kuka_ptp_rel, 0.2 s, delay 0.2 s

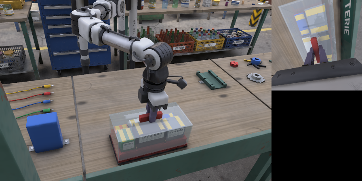R joints 35 94 -91 67 94 -91 -59, 879 -17 928, 0 1 -100, 100 1 0, 16. Torso joints 637. Base. Camera 1349 -242 1413, -76 27 -59, 30 95 4

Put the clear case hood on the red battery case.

PTP_REL {A1 0.04, A2 0.03, A3 0.01, A4 0.08, A5 0.01, A6 -0.01, A7 0.04}
GRIP(29.6)
